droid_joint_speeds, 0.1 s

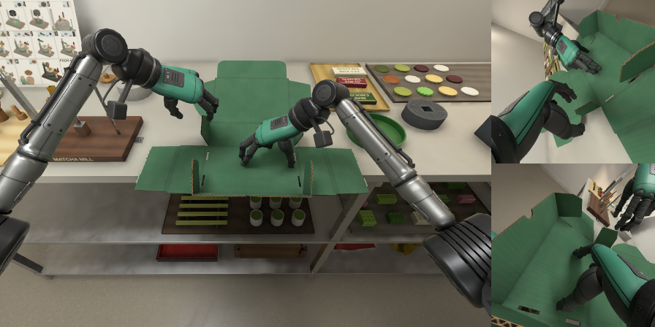R joints 49 22 -36 82 70 -82 -51, 532 -56 865, 2 3 -100, 11 99 3, 96, tips 15 -13 122, 24 106 124, 6 107 125, -10 40 67, -21 39 60. L joints 54 29 -30 88 69 -79 -65, 596 123 965, 41 0 -91, -3 100 -2, 55, tips 15 -12 124, 24 -82 125, 6 -83 126, -10 -40 66, -21 -39 60. Torso joints 253. Base. Head 0 41. Camera 128 -1 1304, 67 0 -74, 0 -100 0

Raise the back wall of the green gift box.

[0.00, 0.00, 0.00, 0.01, -0.01, 0.00, 0.01, 0.00, 0.000, 0.000, 0.000, 0.000, 0.000, 0.000, 0.000, 0.000, 0.000, 0.000, 0.000, 0.000, 0.000, 0.000, 0.000, 0.03, -0.06, -0.05, 0.00, -0.05, 0.01, 0.06, 0.42, 0.000, 0.000, 0.000, 0.000, 0.000, 0.000, 0.000, 0.000, 0.000, 0.000, 0.000, 0.000, 0.000, 0.000, 0.000, 0.000, 0.000, 0.000, 0.00, 0.00, 0.00]
